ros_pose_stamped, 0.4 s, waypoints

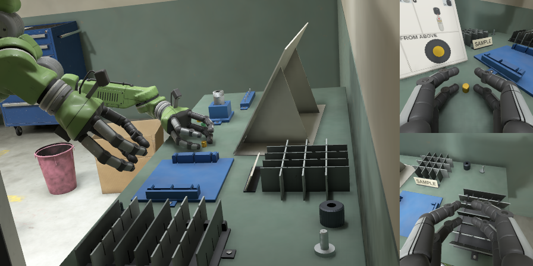R 597 -303 171, 69 16 -71, 23 -97 0, 17, tips 18 -16 146, 18 17 146, -18 17 146, -18 -17 146. L 586 163 28, 79 -53 -31, -55 -83 0, 28, tips 18 22 147, 18 -22 147, -18 -22 147, -18 22 147. Base. Camera 947 -1048 469, -28 91 -32, 96 25 -12
right_pose: {position: {x: 0.5975, y: -0.3034, z: 0.1712}, orientation: {x: -0.918, y: -0.107, z: -0.380, w: 0.043}}
right_gripper: {position: 0.0171}
right_thumb: {thumb_x: 0.0184, thumb_y: -0.0164, thumb_z: 0.1462}
right_index: {index_x: 0.0184, index_y: 0.0167, index_z: 0.1461}
right_middle: {middle_x: -0.0184, middle_y: 0.0167, middle_z: 0.1461}
right_ring: {ring_x: -0.0184, ring_y: -0.0167, ring_z: 0.1461}
left_pose: {position: {x: 0.5863, y: 0.1629, z: 0.0282}, orientation: {x: 0.775, y: -0.235, z: 0.562, w: 0.169}}
left_gripper: {position: 0.0278}
left_thumb: {thumb_x: 0.0184, thumb_y: 0.0221, thumb_z: 0.1467}
left_index: {index_x: 0.0184, index_y: -0.0217, index_z: 0.1467}
left_middle: {middle_x: -0.0184, middle_y: -0.0222, middle_z: 0.1469}
left_ring: {ring_x: -0.0184, ring_y: 0.0223, ring_z: 0.1468}
base: {forward: 0.0000, left: 0.0000, turn_left: 0.000}

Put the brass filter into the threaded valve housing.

right_pose: {position: {x: 0.5976, y: -0.3034, z: 0.1711}, orientation: {x: -0.918, y: -0.107, z: -0.380, w: 0.043}}
right_gripper: {position: 0.0174}
right_thumb: {thumb_x: 0.0184, thumb_y: -0.0166, thumb_z: 0.1462}
right_index: {index_x: 0.0184, index_y: 0.0170, index_z: 0.1462}
right_middle: {middle_x: -0.0184, middle_y: 0.0170, middle_z: 0.1462}
right_ring: {ring_x: -0.0184, ring_y: -0.0170, ring_z: 0.1462}
left_pose: {position: {x: 0.5934, y: 0.1594, z: 0.0302}, orientation: {x: 0.884, y: -0.268, z: 0.367, w: 0.111}}
left_gripper: {position: 0.0286}
left_thumb: {thumb_x: 0.0184, thumb_y: 0.0221, thumb_z: 0.1464}
left_index: {index_x: 0.0184, index_y: -0.0223, index_z: 0.1462}
left_middle: {middle_x: -0.0184, middle_y: -0.0221, middle_z: 0.1467}
left_ring: {ring_x: -0.0184, ring_y: 0.0223, ring_z: 0.1466}
base: {forward: -0.0001, left: -0.0001, turn_left: 0.000}
